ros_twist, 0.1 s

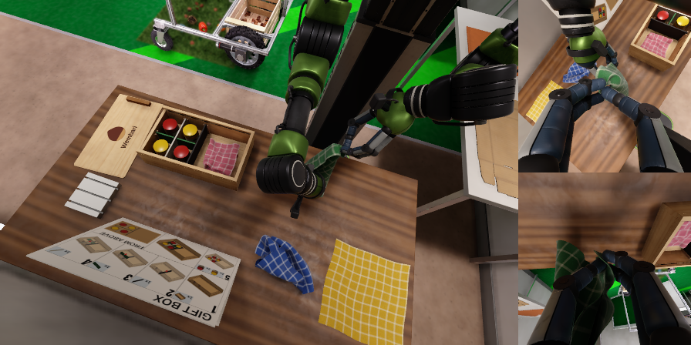R 491 -133 202, -37 -8 -92, 12 -99 4, 0, tips 0 -6 146, 12 5 147, -12 5 148. L 436 -63 362, 43 -41 -80, -84 -51 -18, 0, tips 0 4 141, 12 -7 145, -12 -7 144. Base. Camera 776 -191 813, -41 -8 -91, -34 94 7

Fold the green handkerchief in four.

right_twist: {linear: {x: -0.018, y: -0.045, z: 0.035}, angular: {x: -0.05, y: -0.14, z: -0.51}}
right_gripper: {position: 0.000}
right_thumb: {thumb_x: 0.000, thumb_y: 0.000, thumb_z: 0.000}
right_index: {index_x: 0.000, index_y: 0.000, index_z: 0.000}
right_middle: {middle_x: 0.000, middle_y: 0.000, middle_z: 0.000}
left_twist: {linear: {x: -0.018, y: 0.022, z: -0.010}, angular: {x: 0.04, y: -0.13, z: 0.05}}
left_gripper: {position: 0.000}
left_thumb: {thumb_x: 0.000, thumb_y: 0.000, thumb_z: 0.000}
left_index: {index_x: 0.000, index_y: 0.000, index_z: 0.000}
left_middle: {middle_x: 0.000, middle_y: 0.000, middle_z: 0.000}
cmd_vel: {linear: {x: 0.000, y: 0.000}, angular: {z: 0.00}}
